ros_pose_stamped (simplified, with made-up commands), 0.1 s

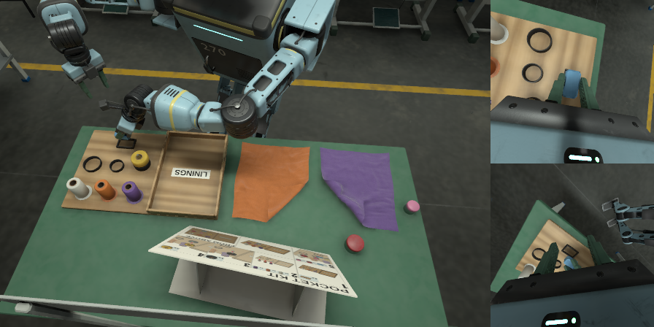R 407 -343 182, 0 1 -100, -97 26 0, 56. L 475 -227 92, 21 -53 -82, -93 -36 -1, 28. Base. Camera 857 438 920, -47 -23 -85, -44 90 0
right_pose: {position: {x: 0.4070, y: -0.3428, z: 0.1823}, orientation: {x: -0.608, y: 0.794, z: 0.002, w: 0.003}}
right_gripper: {position: 0.0555}
left_pose: {position: {x: 0.4751, y: -0.2266, z: 0.0916}, orientation: {x: 0.785, y: -0.542, z: 0.249, w: 0.168}}
left_gripper: {position: 0.0277}
base: {forward: 0.0000, left: 0.0000, turn_left: 0.000}

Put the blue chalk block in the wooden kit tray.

right_pose: {position: {x: 0.4070, y: -0.3426, z: 0.1821}, orientation: {x: -0.608, y: 0.794, z: 0.002, w: 0.002}}
left_pose: {position: {x: 0.4757, y: -0.2333, z: 0.0656}, orientation: {x: 0.784, y: -0.542, z: 0.251, w: 0.168}}
left_gripper: {position: 0.0238}
